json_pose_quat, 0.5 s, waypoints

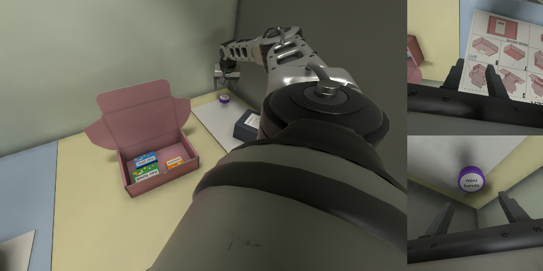R 363 -769 91, 15 -35 -93, 91 40 0, 81. L 406 163 262, 28 -20 -94, 57 82 0, 40. Base. Head -60 45. Camera 80 -70 505, 35 -61 -71, -87 -50 0
{"right": {"position": [0.363, -0.769, 0.091], "rotation": [0.162, 0.536, 0.822, -0.105], "gripper": 0.081}, "left": {"position": [0.406, 0.163, 0.262], "rotation": [0.168, 0.294, 0.940, -0.052], "gripper": 0.040}, "base": [0.000, 0.000, 0.000], "head": [-1.045, 0.792]}

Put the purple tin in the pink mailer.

{"right": {"position": [0.363, -0.770, 0.029], "rotation": [0.161, 0.536, 0.822, -0.105]}, "left": {"position": [0.407, 0.162, 0.262]}}
